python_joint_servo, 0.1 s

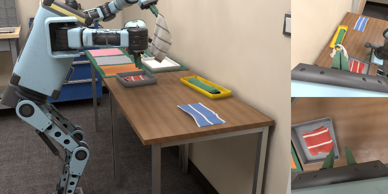R joints 118 32 -90 116 -98 89 -101, 453 -97 909, 14 1 -99, 9 -100 1, 32. L joints 123 25 -61 84 -90 76 -18, 610 31 1172, 37 -59 -71, -93 -29 -24, 2. Torso joints 388. Base. Camera -43 -1865 1381, 27 90 -34, 96 -29 -1
right.servo_j([2.059, 0.554, -1.575, 2.030, -1.714, 1.546, -1.759])
right.gripper.move(0.032)
left.servo_j([2.155, 0.438, -1.073, 1.469, -1.573, 1.335, -0.311])
left.gripper.move(0.002)
torso.move(0.388)
base.move(0.000, 0.000, 0.000)

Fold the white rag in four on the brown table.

right.servo_j([2.058, 0.555, -1.576, 2.031, -1.714, 1.546, -1.759])
left.servo_j([2.152, 0.448, -1.057, 1.464, -1.552, 1.336, -0.352])
left.gripper.move(0.000)
